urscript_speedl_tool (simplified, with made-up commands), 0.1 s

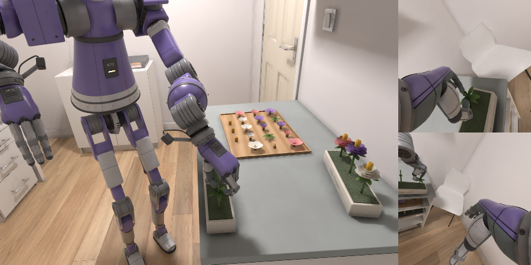R -377 269 485, 0 100 0, 61 0 -79, 96, tips 15 -12 123, 21 106 124, 4 106 125, -13 107 122. L 31 442 498, 4 100 1, -74 2 68, 11, tips 18 -28 106, 18 -65 108, 6 -43 70, -10 -40 63. Base. Camera 542, -3 47 88, 100 6 0

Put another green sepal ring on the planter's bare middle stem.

right: speedl(in_tool([0.000, 0.000, 0.000, 0.00, 0.00, 0.00]), a=5)
right: rq_move(0)
right: set_thumb([0.000, 0.000, 0.000])
right: set_index([0.000, 0.000, 0.000])
right: set_middle([0.000, 0.000, 0.000])
right: set_ring([0.000, 0.000, 0.000])
left: speedl(in_tool([0.000, 0.000, 0.000, 0.00, 0.00, 0.00]), a=5)
left: rq_move(225)
left: set_thumb([0.000, 0.000, 0.000])
left: set_index([0.000, 0.000, 0.000])
left: set_middle([0.000, -0.006, 0.011])
left: set_ring([0.000, -0.003, 0.011])
set_base([0.000, 0.000, 0.00])
